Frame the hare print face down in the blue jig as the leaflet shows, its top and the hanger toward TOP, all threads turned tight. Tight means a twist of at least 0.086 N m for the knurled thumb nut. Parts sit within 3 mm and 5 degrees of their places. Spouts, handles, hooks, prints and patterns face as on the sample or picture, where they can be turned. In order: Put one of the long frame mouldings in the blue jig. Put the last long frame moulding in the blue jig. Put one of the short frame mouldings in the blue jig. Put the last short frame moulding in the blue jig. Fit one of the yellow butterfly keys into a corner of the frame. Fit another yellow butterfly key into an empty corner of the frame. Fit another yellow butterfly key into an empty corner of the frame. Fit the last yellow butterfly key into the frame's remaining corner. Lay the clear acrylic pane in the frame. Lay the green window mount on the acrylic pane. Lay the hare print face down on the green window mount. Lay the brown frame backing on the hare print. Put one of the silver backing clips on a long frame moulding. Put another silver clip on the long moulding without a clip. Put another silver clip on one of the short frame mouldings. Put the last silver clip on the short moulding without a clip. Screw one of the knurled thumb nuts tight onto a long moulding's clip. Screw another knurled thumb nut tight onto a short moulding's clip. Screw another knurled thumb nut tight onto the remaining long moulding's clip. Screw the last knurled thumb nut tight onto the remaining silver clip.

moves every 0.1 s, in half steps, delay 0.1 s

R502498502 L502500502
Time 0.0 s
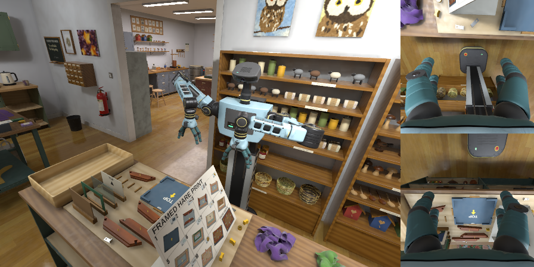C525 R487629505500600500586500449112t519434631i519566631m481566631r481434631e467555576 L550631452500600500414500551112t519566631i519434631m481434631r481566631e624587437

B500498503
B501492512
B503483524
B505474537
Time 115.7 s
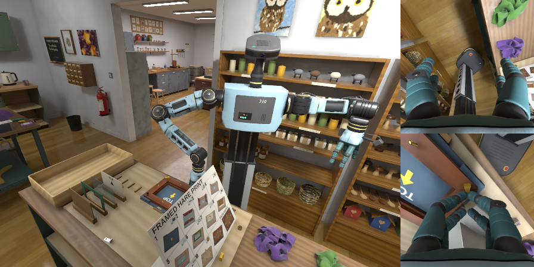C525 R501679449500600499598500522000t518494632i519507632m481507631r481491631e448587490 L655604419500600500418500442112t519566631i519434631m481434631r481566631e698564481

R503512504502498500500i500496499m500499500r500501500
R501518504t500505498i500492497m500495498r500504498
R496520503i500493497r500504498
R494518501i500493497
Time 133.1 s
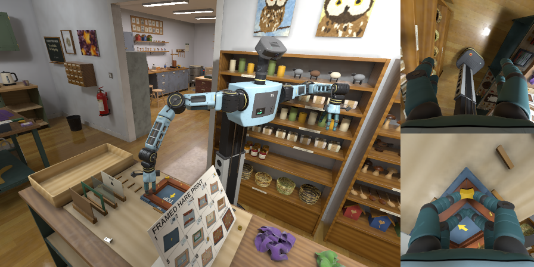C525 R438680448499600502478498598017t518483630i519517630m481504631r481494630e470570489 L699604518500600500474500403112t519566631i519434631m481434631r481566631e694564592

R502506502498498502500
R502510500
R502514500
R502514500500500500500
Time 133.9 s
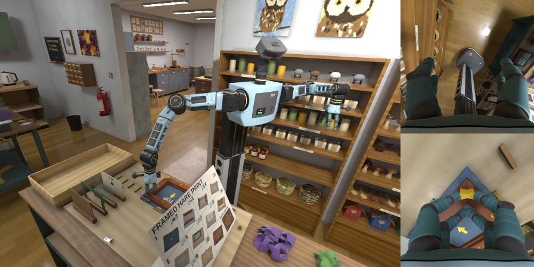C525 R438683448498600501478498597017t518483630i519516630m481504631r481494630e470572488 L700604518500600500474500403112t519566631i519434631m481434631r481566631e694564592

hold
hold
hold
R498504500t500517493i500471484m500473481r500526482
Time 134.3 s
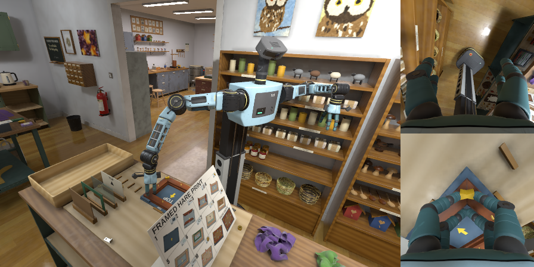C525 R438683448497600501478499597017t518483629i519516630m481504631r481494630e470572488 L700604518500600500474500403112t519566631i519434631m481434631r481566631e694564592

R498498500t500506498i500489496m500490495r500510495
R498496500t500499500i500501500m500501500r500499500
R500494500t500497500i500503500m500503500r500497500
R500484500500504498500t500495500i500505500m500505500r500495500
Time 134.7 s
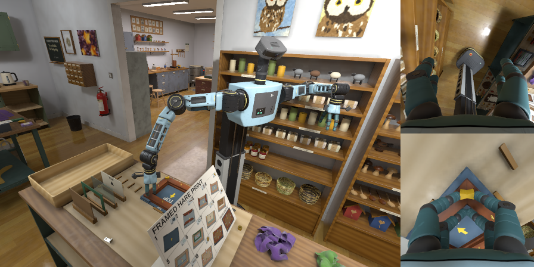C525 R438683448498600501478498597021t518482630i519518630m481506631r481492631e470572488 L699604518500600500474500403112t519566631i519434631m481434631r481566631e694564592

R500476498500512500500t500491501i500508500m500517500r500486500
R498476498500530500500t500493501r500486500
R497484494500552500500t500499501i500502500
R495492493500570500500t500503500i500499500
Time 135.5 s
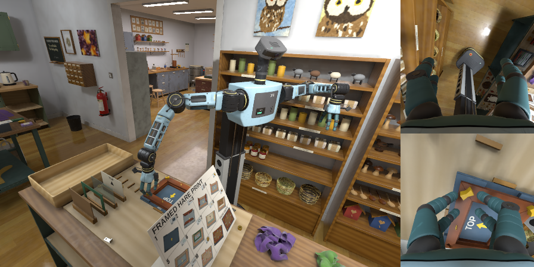C525 R437680446499600501525499597032t518476631i519524631m481523631r481477631e470569486 L699604518500600500474500403112t519566631i519434631m481434631r481566631e694564592

R494498489498588500500
R494498489498588500500
R493498491500586500500
R493496491500584500500
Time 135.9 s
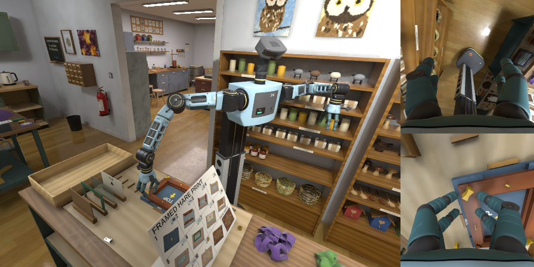C525 R436679444499600501573500568031t518477631i519524631m481523631r481477631e470568483 L699604518500600500474500403112t519566631i519434631m481434631r481566631e694564592

R493496491500580500500
R495498491498566500500
R497498494498550500500
hold
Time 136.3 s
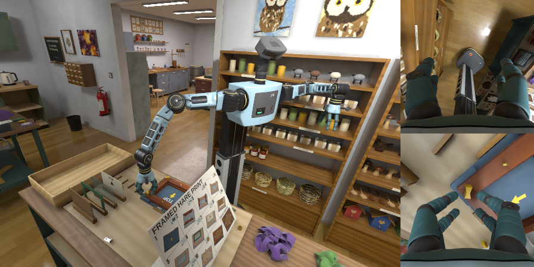C525 R434679443500600501595500532031t518477631i519524631m481523631r481477631e471568480 L699604518500600500474500403112t519566631i519434631m481434631r481566631e694564592

R500498500500514500500
hold
hold
hold
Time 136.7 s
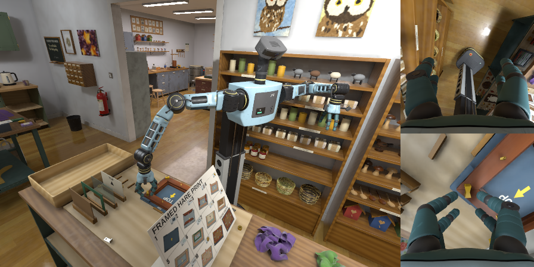C525 R434679443500600501597500523031t518477631i519524631m481523631r481477631e471567479 L699604518500600500474500403112t519566631i519434631m481434631r481566631e694564592

Rt500504501i500496501m500495500r500504501
hold
Rt500505500i500496500m500495500r500504500
Rt500506500i500495500m500495500r500506500
Rt500506500i500494500m500495500r500506500
Rt500505500m500495500r500505500
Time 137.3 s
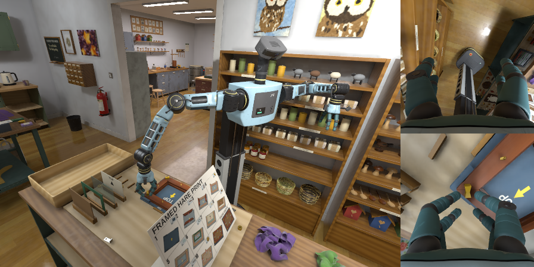C525 R434679443500600501597500523021t518482631i519520631m481518631r481481631e471567479 L699604518500600500474500403112t519566631i519434631m481434631r481566631e694564592

Rt500506500i500495500m500495500r500506500
Rt500506500i500495500m500495500r500506500
Rt500506500i500495500m500495500r500505500
Rt500506500i500495500m500495500r500506500
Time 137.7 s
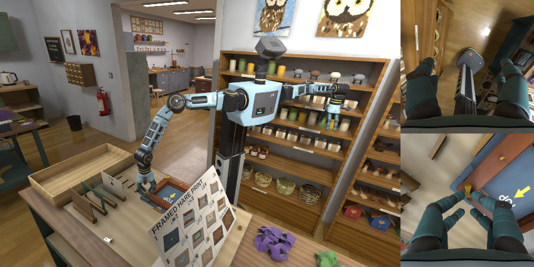C525 R434679443500600501597500523008t518489631i519514631m481512631r481488631e471567479 L699604518500600500474500403112t519566631i519434631m481434631r481566631e694564592

Ri500495500m500495500r500506500
R502508502i500495500m500495500e501508506
R502514500498500500500m500498500r500501500e499520510
R498518498t500508496i500489495m500489495r500511495e499538522
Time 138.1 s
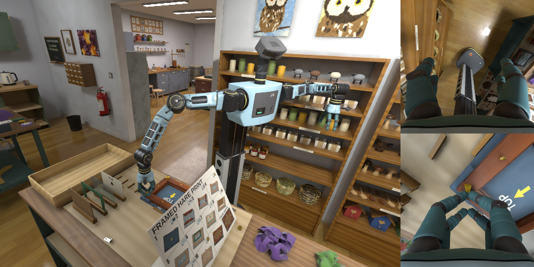C525 R434679443500600501597500523000t518495632i519509632m481508632r481494632e471568479 L699604518500600500474500403112t519566631i519434631m481434631r481566631e694564592

R494518499t500509496i500487494m500487494r500513494e501552534
R492518501t500509495i500487493m500487493r500514493e502552530
R494522501t500517490i500473483m500474483r500527483e503550522
R494528501t500524484i500464473m500464473r500536472e506540513
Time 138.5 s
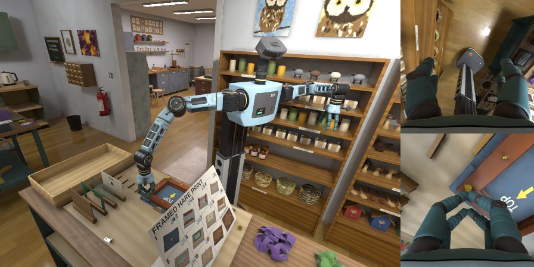C525 R434681442500600500597500523000t518496631i519508631m481506631r481495631e471574483 L700604518500600500474500403112t519566631i519434631m481434631r481566631e694564592

R496530501i500464474m500465473e506536513
R496528501t500524485
hold
hold
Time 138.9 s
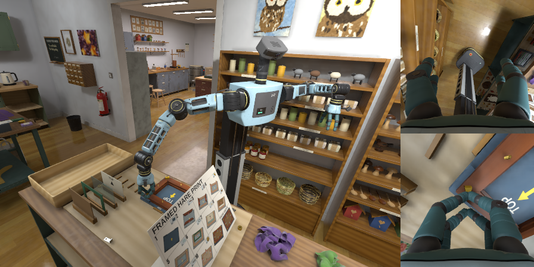C525 R434682442499600501597500523000t518497630i519507630m481505631r481496631e471578485 L700604518499600500474500403112t519566631i519434631m481434631r481566631e694564592

hold
R498516500
R500510502
R502502502
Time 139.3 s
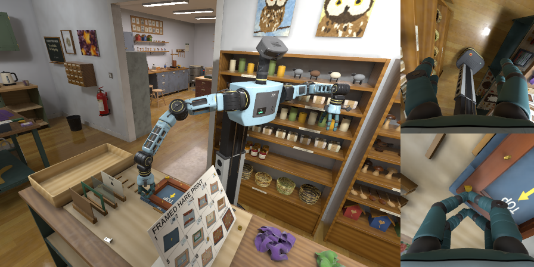C525 R434682442499600501597501523000t518498630i519507630m481505631r481496631e471579485 L700604518499600500474500403112t519566631i519434631m481434631r481566631e694564592

R502498502
R500502502
R496506501498500498500
R494510501
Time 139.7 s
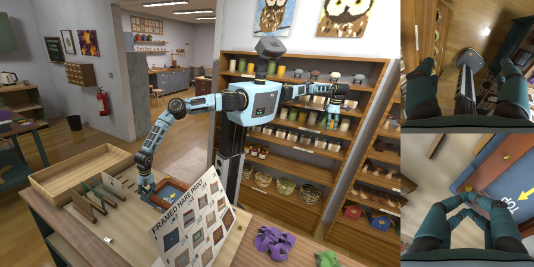C525 R434682443500600501597500523000t518498630i519507630m481505631r481496631e471577487 L699604518500600500474500403112t519566631i519434631m481434631r481566631e694564592

R494514499e504526497
R494520499e506528503
R496524501e507526509
hold
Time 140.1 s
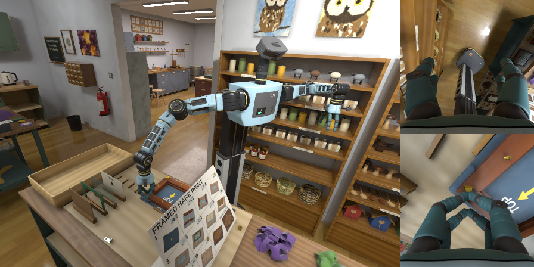C525 R434682442500600501597500523000t518498630i519507630m481505631r481496631e472579486 L700604518500600500474500403112t519566631i519434631m481434631r481566631e694564592

R496524501
hold
hold
hold
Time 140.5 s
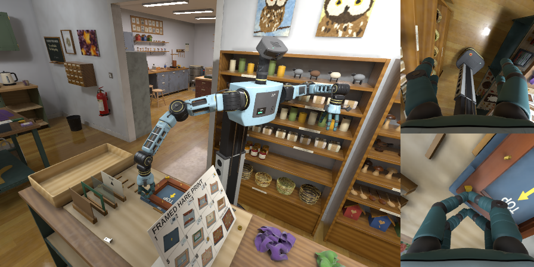C525 R434682443500600501597500523000t518498630i519507630m481505631r481496631e472580486 L700604518499600500474500403112t519566631i519434631m481434631r481566631e694564592

R498516500
R500508502
R502502502
R504498501
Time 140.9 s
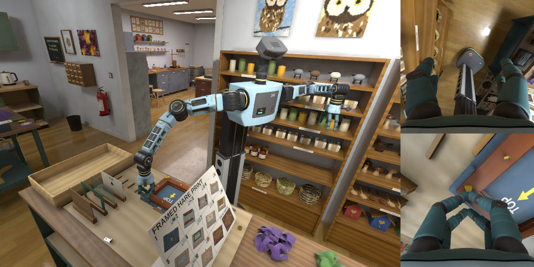C525 R434682443500600501597500523000t518498630i519507630m481505631r481496631e472580487 L700604518500600500474500403112t519566631i519434631m481434631r481566631e694564592

R500502502
R494506501
R492510499
R492514499
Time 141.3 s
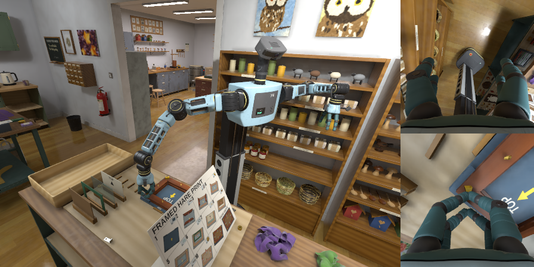C525 R434682443500600500597500523000t518498630i519507630m481505631r481496631e471579488 L699604518500600500474500403112t519566631i519434631m481434631r481566631e694564592

R494520499
R496524499e506522501
Re505524503
hold
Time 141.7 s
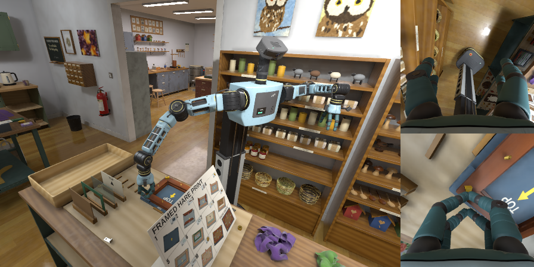C525 R434682443500600501597500523000t518498630i519507630m481505631r481496631e472580487 L700604518499600500474500403112t519566631i519434631m481434631r481566631e694564592

R494524501
hold
hold
R498516500
